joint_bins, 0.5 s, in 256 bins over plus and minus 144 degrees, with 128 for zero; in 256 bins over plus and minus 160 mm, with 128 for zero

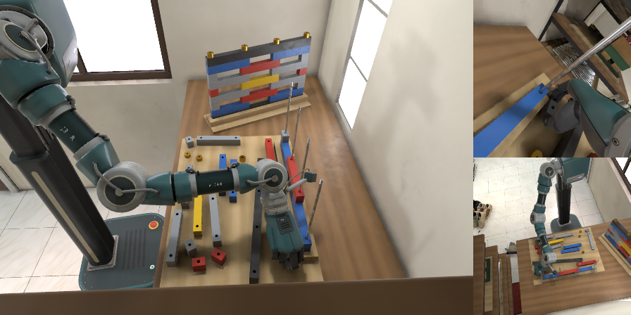R joints 33 30 -20 62 -1 -84 83, 593 -442 32, 0 0 -100, 17 -99 0, 30, tips 15 24 124, 24 69 126, 6 69 125, -10 41 66, -21 39 59. Torso joints 769. Base. Camera 417 -797 743, 11 71 -70, 99 -17 -2

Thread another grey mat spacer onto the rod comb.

128 129 129 132 129 124 127 32 129 141 125 127 122 127 127 123 126 128 128 125 129 128 125 128 128 128 128
